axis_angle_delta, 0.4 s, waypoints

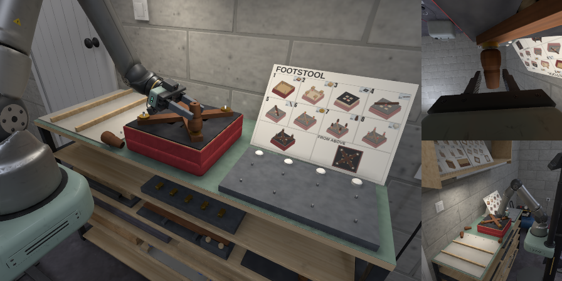R 427 -163 186, 1 -95 -32, 100 2 -1, 48. Base. Camera -92 -505 457, 75 42 -51, 49 -87 2

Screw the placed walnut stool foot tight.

position: 0.0 -0.1 -0.1; rotation: 0.97 0.08 0.24 26.4
